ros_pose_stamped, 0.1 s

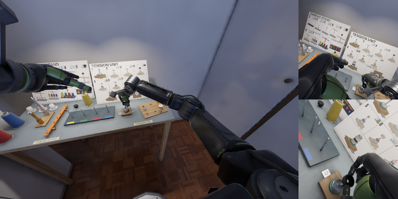R 623 -27 76, -1 -1 -100, 91 42 -2, 13, tips 18 28 106, 18 65 108, 6 45 63, -10 43 56, -22 42 51. L 464 104 349, 35 -66 -66, -87 -50 4, 96, tips 15 12 123, 21 -106 124, 4 -106 125, -13 -107 122, -28 -104 102. Camera 105 -26 522, 73 -24 -63, -31 -95 0
right_pose: {position: {x: 0.6231, y: -0.0267, z: 0.0759}, orientation: {x: -0.539, y: -0.842, z: 0.008, w: 0.003}}
right_gripper: {position: 0.0125}
right_thumb: {thumb_x: 0.0175, thumb_y: 0.0275, thumb_z: 0.1064}
right_index: {index_x: 0.0177, index_y: 0.0655, index_z: 0.1079}
right_middle: {middle_x: 0.0065, middle_y: 0.0446, middle_z: 0.0627}
right_ring: {ring_x: -0.0097, ring_y: 0.0430, ring_z: 0.0557}
right_little: {little_x: -0.0219, little_y: 0.0418, little_z: 0.0513}
left_pose: {position: {x: 0.4639, y: 0.1040, z: 0.3492}, orientation: {x: 0.794, y: -0.450, z: 0.344, w: 0.223}}
left_gripper: {position: 0.0960}
left_thumb: {thumb_x: 0.0150, thumb_y: 0.0120, thumb_z: 0.1231}
left_index: {index_x: 0.0211, index_y: -0.1056, index_z: 0.1242}
left_middle: {middle_x: 0.0040, middle_y: -0.1062, middle_z: 0.1253}
left_ring: {ring_x: -0.0126, ring_y: -0.1069, ring_z: 0.1215}
left_little: {little_x: -0.0282, little_y: -0.1044, little_z: 0.1022}

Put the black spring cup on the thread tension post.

right_pose: {position: {x: 0.6235, y: -0.0278, z: 0.0747}, orientation: {x: -0.539, y: -0.842, z: 0.007, w: 0.003}}
right_gripper: {position: 0.0000}
right_thumb: {thumb_x: 0.0170, thumb_y: 0.0294, thumb_z: 0.1052}
right_index: {index_x: 0.0187, index_y: 0.0595, index_z: 0.1049}
right_middle: {middle_x: 0.0065, middle_y: 0.0446, middle_z: 0.0626}
right_ring: {ring_x: -0.0098, ring_y: 0.0432, ring_z: 0.0555}
right_little: {little_x: -0.0216, little_y: 0.0418, little_z: 0.0513}
left_pose: {position: {x: 0.4640, y: 0.1039, z: 0.3491}, orientation: {x: 0.794, y: -0.450, z: 0.344, w: 0.222}}
